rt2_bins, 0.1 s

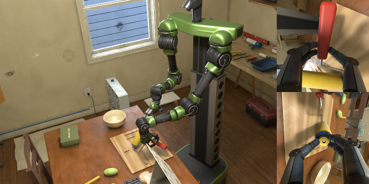R 420 -130 922, 76 7 -65, 65 2 76, 17, tips 0 -16 145, 12 18 146, -12 18 147. L 500 26 859, -67 -4 -74, 73 10 -67, 24, tips 0 21 145, 12 -20 146, -12 -20 146. Base. Camera 1495 1147 2166, -54 -67 -51, -75 66 -8

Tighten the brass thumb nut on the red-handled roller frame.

0 127 128 128 153 132 107 251 128 128 128 128 128 128 128 128 128 128 128 128 128 128 128 237 128 128 128 128 128 128 128 128 128 128 128 128
